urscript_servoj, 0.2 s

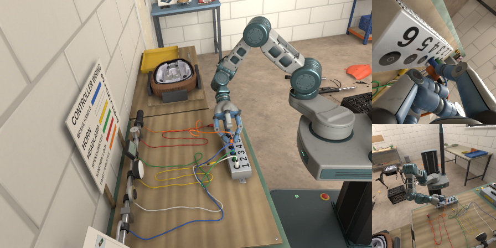R joints 61 -45 41 112 -69 35 -77, 447 51 84, -15 84 -52, -9 51 85, 0, tips 0 18 133, 16 0 161, 0 -20 97, -12 0 158. Torso joints 542. Base. Camera 439 866 790, 17 -78 -60, -98 -12 -12
servoj([1.0592, -0.7892, 0.7199, 1.9523, -1.2031, 0.6031, -1.3429])
rq_move(255)
set_thumb([0.000, 0.018, 0.133])
set_index([0.016, 0.000, 0.161])
set_middle([0.000, -0.020, 0.097])
set_ring([-0.012, 0.000, 0.158])
set_torso([0.542])
set_base([0.000, 0.000, 0.0000])

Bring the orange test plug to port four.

set_thumb([0.000, 0.025, 0.126])
set_index([0.001, 0.000, 0.153])
set_middle([0.000, -0.023, 0.098])
set_ring([0.001, 0.000, 0.150])
set_base([0.000, 0.000, -0.0001])
